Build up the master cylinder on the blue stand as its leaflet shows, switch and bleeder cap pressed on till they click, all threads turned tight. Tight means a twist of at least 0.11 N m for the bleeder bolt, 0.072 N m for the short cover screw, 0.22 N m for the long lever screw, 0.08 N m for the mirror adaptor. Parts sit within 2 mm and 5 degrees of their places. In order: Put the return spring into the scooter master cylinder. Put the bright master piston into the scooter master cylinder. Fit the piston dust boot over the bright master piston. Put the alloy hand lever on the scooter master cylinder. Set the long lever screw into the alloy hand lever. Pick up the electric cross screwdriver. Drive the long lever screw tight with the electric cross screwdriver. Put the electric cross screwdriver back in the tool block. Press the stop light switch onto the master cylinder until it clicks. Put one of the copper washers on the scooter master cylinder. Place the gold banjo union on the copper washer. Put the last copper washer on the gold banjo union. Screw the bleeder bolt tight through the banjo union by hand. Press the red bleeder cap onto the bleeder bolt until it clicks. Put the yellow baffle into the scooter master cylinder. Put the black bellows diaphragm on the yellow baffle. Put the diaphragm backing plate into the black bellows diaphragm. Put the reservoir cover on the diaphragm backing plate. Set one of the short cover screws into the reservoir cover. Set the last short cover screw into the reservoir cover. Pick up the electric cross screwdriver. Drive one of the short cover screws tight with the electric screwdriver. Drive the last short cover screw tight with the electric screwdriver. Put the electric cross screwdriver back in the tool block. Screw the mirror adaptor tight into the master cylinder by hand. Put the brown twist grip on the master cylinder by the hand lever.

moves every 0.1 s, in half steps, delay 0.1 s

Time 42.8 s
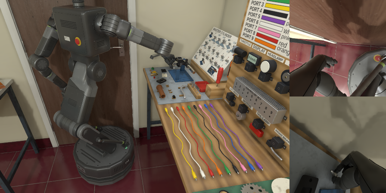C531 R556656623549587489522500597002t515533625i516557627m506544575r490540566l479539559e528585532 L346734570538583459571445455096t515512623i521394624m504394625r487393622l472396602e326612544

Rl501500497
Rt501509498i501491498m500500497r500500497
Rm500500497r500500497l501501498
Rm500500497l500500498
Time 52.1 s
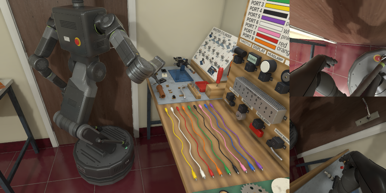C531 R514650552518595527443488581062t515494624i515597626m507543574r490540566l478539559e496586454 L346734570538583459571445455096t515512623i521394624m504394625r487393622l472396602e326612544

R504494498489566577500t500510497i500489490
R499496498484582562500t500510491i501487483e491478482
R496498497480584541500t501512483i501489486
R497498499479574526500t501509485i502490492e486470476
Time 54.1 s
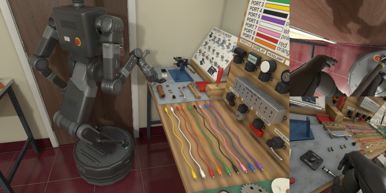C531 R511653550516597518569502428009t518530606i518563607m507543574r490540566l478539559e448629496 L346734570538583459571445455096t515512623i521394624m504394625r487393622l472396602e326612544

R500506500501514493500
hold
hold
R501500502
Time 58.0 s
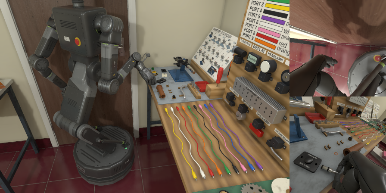C531 R513657550523596518565499424000t517536606i519554608m507544567r490541560l479540554e448629495 L346734570538583459571445455096t515512623i521394624m504394625r487393622l472396602e326612544

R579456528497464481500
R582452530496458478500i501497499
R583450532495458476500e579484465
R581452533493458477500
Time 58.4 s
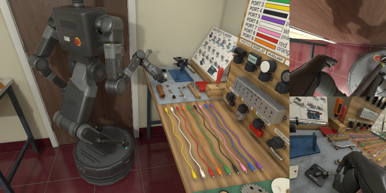C531 R528648556530593522581488443000t517537606i519554608m507544567r490541560l479540554e462628491 L346734570538583459571445455096t515512623i521394624m504394625r487393622l472396602e326612544

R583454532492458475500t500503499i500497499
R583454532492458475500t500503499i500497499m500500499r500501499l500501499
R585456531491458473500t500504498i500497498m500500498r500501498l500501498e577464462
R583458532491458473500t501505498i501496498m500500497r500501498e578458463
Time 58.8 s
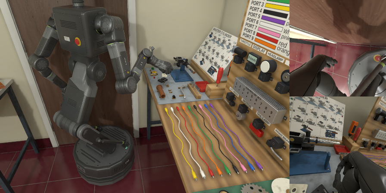C531 R545639562538589527590471468000t517539605i519551607m507544566r490541559l479541554e478623485 L346734570538583459571445455096t515512623i521394624m504394625r487393622l472396602e326612544

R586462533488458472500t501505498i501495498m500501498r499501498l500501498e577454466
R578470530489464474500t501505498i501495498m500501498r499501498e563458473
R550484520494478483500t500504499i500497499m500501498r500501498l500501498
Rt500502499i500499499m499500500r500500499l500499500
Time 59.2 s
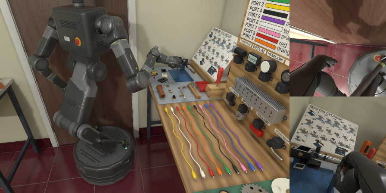C531 R561632568546583531588453495000t517539606i520550607m507545563r490543557l478542551e490615481 L346734570538583459571445455096t515512623i521394624m504394625r487393622l472396602e326612544

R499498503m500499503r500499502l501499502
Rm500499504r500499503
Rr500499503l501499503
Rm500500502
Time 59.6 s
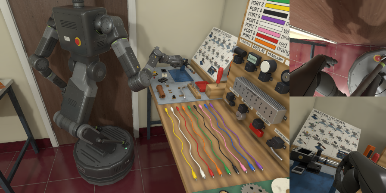C531 R561632568546583532588452496000t517539606i519551607m507544566r490542559l479541553e490615481 L346734570538583459571445455096t515512623i521394624m504394625r487393622l472396602e326612544

R485504496502506504500t501500500i500500499m500500502r500500501
R455510487506518513500t500496500i499506500m500500502r500500502l500500502
R423520476509532522500t500492502i498511501m500500502r500499505l500499504
R402526469511544530500t500491501i498512501m500500502r500499505l500499504e420544529
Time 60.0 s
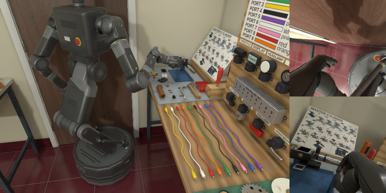C531 R554634566543585530590459485000t517536606i519557607m507544568r490541562l479540556e484619482 L346734570538583459571445455096t515512623i521394624m504394625r487393622l472396602e326612544

R390530463513554536500m500500502r500499503e411546540
R385532461513558536500m500500502r500500502l500500502e403544548
R387532462511558535500m500499505e403538553
R390532463508558534500t500501500i500499500e407528551
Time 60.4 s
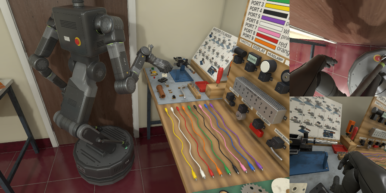C531 R532640557533591524585483450010t518530607i517565608m507544572r490540566l478539559e466628490 L346734570538583459571445455096t515512623i521394624m504394625r487393622l472396602e326612544

R401528467506552530500t500501500
R415524473503544523500
R436520479500534518500
R454514485500524513500
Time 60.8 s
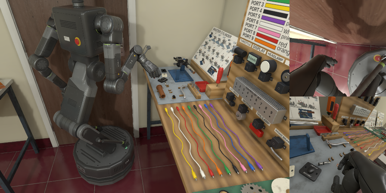C531 R514645551524595519567498426008t518531607i518564608m507543575r490540566l478539560e451630497 L346734570538583459571445455096t515512623i521394624m504394625r487393622l472396602e326612544

R473508491500514509500
hold
hold
R501500502
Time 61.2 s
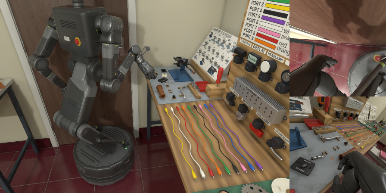C531 R511646550521596517563500422008t518531607i518564608m507543575r490540566l478539560e448630499 L346734570538583459571445455096t515512623i521394624m504394625r487393622l472396602e326612544

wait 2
Rt500497504i499504506
Rt500486514i497517515
Rt501474517i497532515
Rt499465512i499535508
Rt499471503
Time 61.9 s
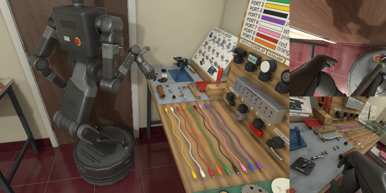C531 R511646550521596517563500422041t518511623i514590625m507543575r490540566l478539560e448630499 L346734570538583459571445455096t515512623i521394624m504394625r487393622l472396602e326612544

Rt497484499i501510499
Rt498494498
hold
R507500501498496501500t499506501i500498501
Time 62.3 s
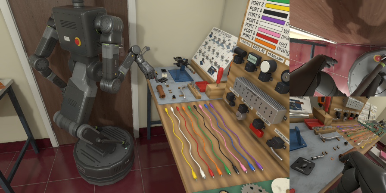C531 R511646550521596517563500422070t515489623i515605624m507543575r490540566l478539560e448630499 L346734570538583459571445455096t515512623i521394624m504394625r487393622l472396602e326612544

R531502504490476503500t500512501i500494501
R559504511481452507500t500516501i500488501e574496470
R585506513474432511500t500513500i500487500e604488457
R592506514473422513500t500513500i500488500e611478454
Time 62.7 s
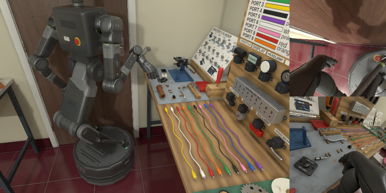C531 R517647551515598513577496437051t515502624i515594626m507543575r490540566l478539560e460629495 L346734570538583459571445455096t515512623i521394624m504394625r487393622l472396602e326612544

R585504513476426514500t500514500i500488500e598472455
R571504512482436513500t500515500i500487500e584470462
R552502510487454511500t500512500i500488500
R535502507493470508500t500509500i500488500
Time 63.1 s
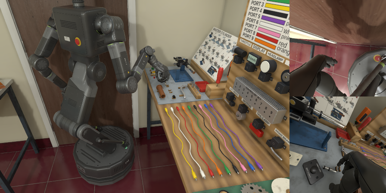C531 R533648552503600502598498479027t515519624i515578625m507543575r490540566l478539560e477624488 L346734570538583459571445455096t515512623i521394624m504394625r487393622l472396602e326612544

R519498506497484504500t500508500i500488500
Rt500500499i500497500m500500499
Rt501506498i501493498m500500498r500500498l501500498
Rt500502500i500497500m499500500r500499500l501500500
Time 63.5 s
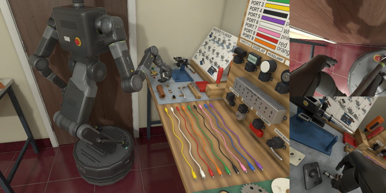C531 R536648553500600500599500489014t515526624i515568625m507543574r490540566l478539560e480623487 L346734570538583459571445455096t515512623i521394624m504394625r487393622l472396602e326612544

Rt500501501r500500501
R501500502t499500501r500500501l500500501
R501502502t500503500i500496499m500501500
R501514502t500501500i499500500
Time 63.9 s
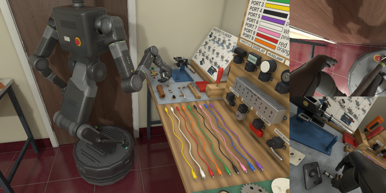C531 R536648553500600500599500489011t515528624i516565626m506543574r490540566l479539560e480623487 L346734570538583459571445455096t515512623i521394624m504394625r487393622l472396602e326612544

R499528503
R498532501
R498526501
R501520502
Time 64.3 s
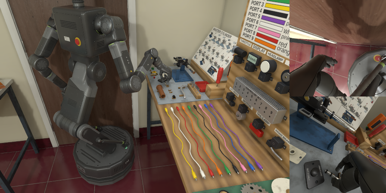C531 R536653553500600500599500489010t515529624i515564626m506544574r490540566l479539560e478624487 L346734570538583459571445455096t515512623i521394624m504394625r487393622l472396602e326612544

R501518502
R501512502
hold
hold
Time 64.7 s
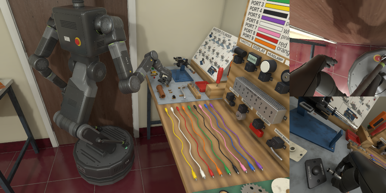C531 R536656553501600500599499489010t515529624i515564626m506544574r490540566l479539560e477624486 L346734570538583459571445455096t515512623i521394624m504394625r487393622l472396602e326612544

Rt500504500i501495500
hold
R500500504t500504500i501494500
Rt500504500i501493500
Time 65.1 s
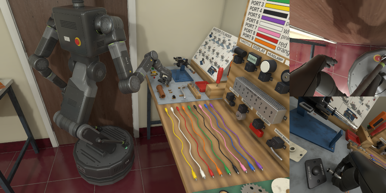C531 R536656553501600500599499489005t515533624i516561626m506544574r490540566l479539560e477624486 L346734570538583459571445455096t515512623i521394624m504394625r487393622l472396602e326612544

Rt500504500i501494500
Rt500504500i501494499
Rt500502499
Rt501506497i501490496m500500497r500500497l500500497
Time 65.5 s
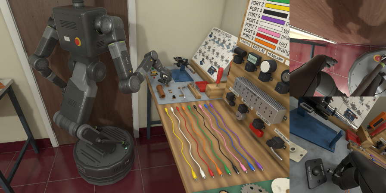C531 R536656553501600500599499489001t515534625i516557626m506544574r490540566l479539560e477624487 L346734570538583459571445455096t515512623i521394624m504394625r487393622l472396602e326612544

Ri501491497
Rt501509498m500500497r500500497
Rm500500497r500500497l501501498
Rm500500497r500500497l501501498
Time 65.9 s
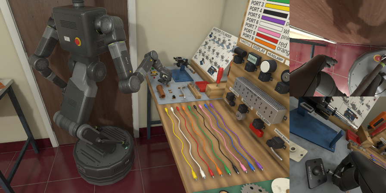C531 R536656553500600500599500489001t515534624i516556626m506544570r490540562l479540556e477624487 L346734570538583459571445455096t515512623i521394624m504394625r487393622l472396602e326612544

Rt501508498m500500497r500500497l500501498
hold
Rm500500497r500501498l500500498
hold
R501490502
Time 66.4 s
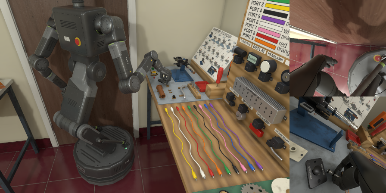C531 R536656553500600500599500489001t515534625i516556626m506544566r490541559l479540553e477624487 L346734570538583459571445455096t515512623i521394624m504394625r487393622l472396602e326612544

R503476501m500500498r499501499l500501499
R514468506
R530468512
R545482518501500502500
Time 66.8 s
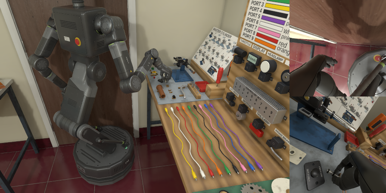C531 R538651554500600500599500489001t515534625i516556626m506544564r490542558l478541552e480624488 L346734570538583459571445455096t515512623i521394624m504394625r487393622l472396602e326612544

R551496521e536494522
R540514518e523496515
R523526511e507498505
R509530504
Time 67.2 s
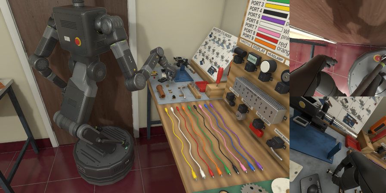C531 R546653557499600500599501489001t515534625i516556626m506544564r490542558l478541552e485623492 L346734570538583459571445455096t515512623i521394624m504394625r487393622l472396602e326612544

R504522503
R499512503
R499504503
hold
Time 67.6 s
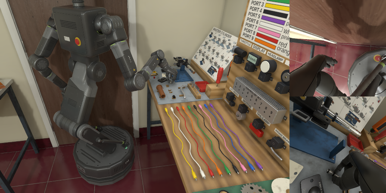C531 R546656557500600501599500489001t515534625i516556626m506544564r490542558l478541552e484623492 L346734570538583459571445455096t515512623i521394624m504394625r487393622l472396602e326612544

hold
Rt501505499i501495499
Rt500501500i500499500
Rt500499500i500501500
Rt500499500i500502500
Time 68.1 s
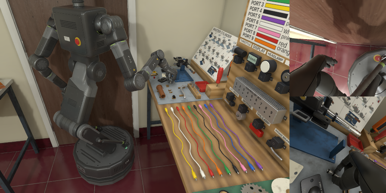C531 R546656557500600501599500489002t515533625i516557626m506544564r490542558l478541552e484623492 L346734570538583459571445455096t515512623i521394624m504394625r487393622l472396602e326612544

Rt500498500i500502500
Rt500497500i499503500
Rt500494499i498509499m500500502r500500502l500500502
Rt500496499i498510499l500499504
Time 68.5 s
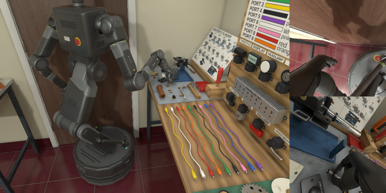C531 R546656557500600501599500489006t515531625i516558626m506544564r490542558l478541553e484623492 L346734570538583459571445455096t515512623i521394624m504394625r487393622l472396602e326612544

Rt500499500m500499507r501497504
R501500502i499505500m500500505r501498504l501498503
R501496502m500501504l501499503
R501486502t500504499i501500500m500500504r500501504l501499503
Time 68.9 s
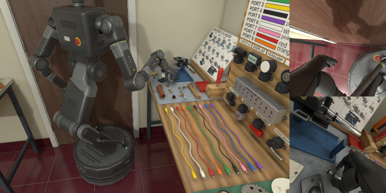C531 R546656557499600501599501489013t515528625i515569625m506544570r491539563l479539558e484623492 L346734570538583459571445455096t515512623i521394624m504394625r487393622l472396602e326612544

R501474502t500508498i501494499m500500502r499501501l501500500
R502466504t501508498i501492499m500500497r499501498l500500497
R501468502t500497501i499499501m500500502r500500501l500500501
R501478502t500497501i500502501m500500503r500500502l500500502
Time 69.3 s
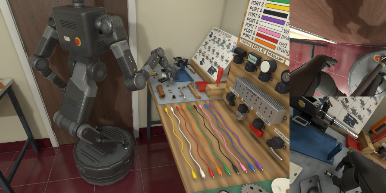C531 R546651557500600501599500489004t515535623i515563625m506544571r490540564l479539557e485623493 L346734570538583459571445455096t515512623i521394624m504394625r487393622l472396602e326612544

Rt500495501i500501501m500500502l500500502
Ri500499500m500500501l500500501
Rt500498500
hold
Rt500496501i500504501
Rt500487502i499514502
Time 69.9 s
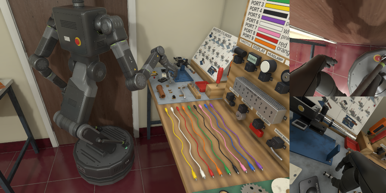C531 R546650557500600501599500489010t515530624i515565626m507543574r490540566l479539560e486623493 L346734570538583459571445455096t515512623i521394624m504394625r487393622l472396602e326612544

Rt500472502i499524502
Rt500468499i499526499
Rt501475497i501525496
Rt500485497i501517496
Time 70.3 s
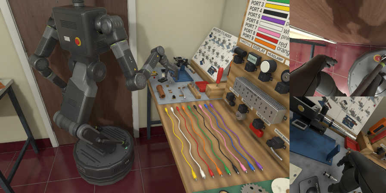C531 R546650557500600501599500489053t515500626i514592627m507543574r490540566l479539560e486623493 L346734570538583459571445455096t515512623i521394624m504394625r487393622l472396602e326612544

Rt500491498i501508498
Ri500503499
Ri500502500
Ri500499500
R499506494513500498500t500506502i500488502
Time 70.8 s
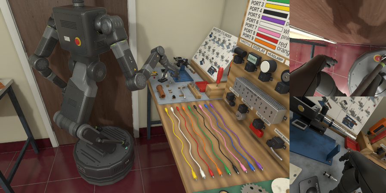C531 R546650557500600501599500489072t515488623i515605624m507543574r490540566l479539560e486623493 L346734570538583459571445455096t515512623i521394624m504394625r487393622l472396602e326612544

R496516479531498496500t500511501i500482497
R496520469540496496500t500511501i500485494
R496516470538496495500t500510500i500488487
R497510481525498496500t500509495i501489486
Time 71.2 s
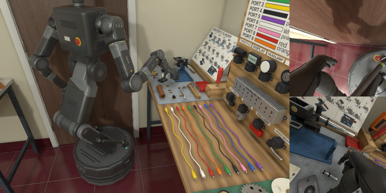C531 R546653554501598520600500491051t515499625i515585620m507543574r490540566l479539560e475622481 L346734570538583459571445455096t515512623i521394624m504394625r487393622l472396602e326612544

Rt500511489i501490490e481494476
Rt500512483i501490495
Rt500510486i501491499
Rt501511492i501495500
